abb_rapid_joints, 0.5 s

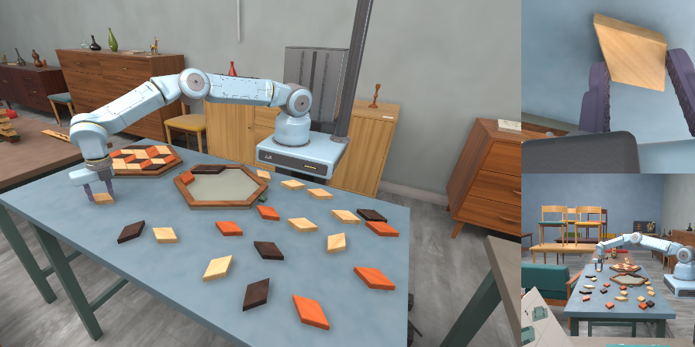R joints 39 75 30 41 -54 82 -113, 674 -358 27, 0 0 -100, 95 -33 0, 42. Torso joints 538. Base. Camera 1046 362 469, -78 -40 -49, -47 88 2
MoveAbsJ [39.2,74.9,29.7,41.3,-54.2,81.7,-113.0], vmax, fine, tool0;
g_MoveTo 41.8;
Set_torso [538.1];
Set_base [0.0,0.0,0.0];

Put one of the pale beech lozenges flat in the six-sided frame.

MoveAbsJ [39.5,72.8,29.5,43.0,-53.8,82.1,-112.6], vmax, fine, tool0;
g_MoveTo 32.1;
